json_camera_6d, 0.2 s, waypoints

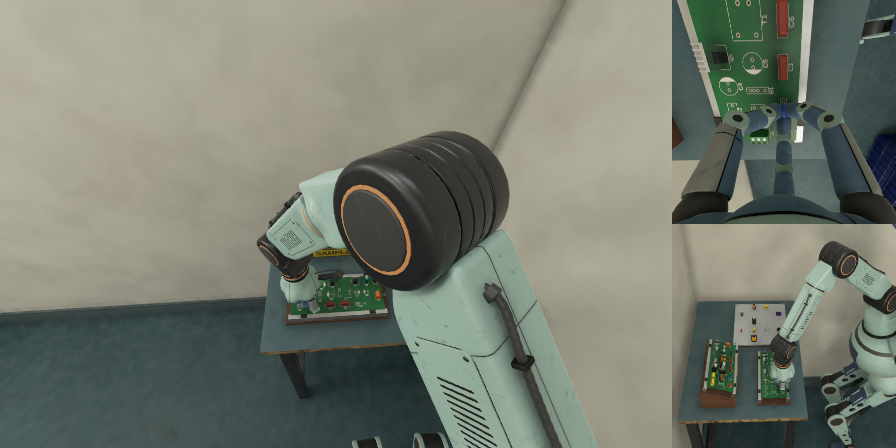R -67 206 695, 14 68 72, -44 69 -57, 2, tips 0 -10 146, 9 5 146, -7 4 146. Base. Camera 685, 0 -69 -73
{"arm": {"position": [-0.067, 0.206, 0.695], "rotation": [0.886, 0.242, -0.396, -0.443, 0.693, -0.569], "gripper": 0.002, "thumb": [0.000, -0.010, 0.146], "index": [0.009, 0.005, 0.146], "middle": [-0.007, 0.004, 0.146]}, "base": [0.000, 0.000, 0.000]}

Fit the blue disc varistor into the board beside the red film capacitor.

{"arm": {"position": [-0.069, 0.210, 0.700], "rotation": [0.885, 0.242, -0.398, -0.445, 0.693, -0.567], "gripper": 0.000, "thumb": [0.001, 0.000, 0.141], "index": [0.000, -0.006, 0.140], "middle": [-0.004, 0.001, 0.144]}, "base": [0.000, 0.000, 0.001]}
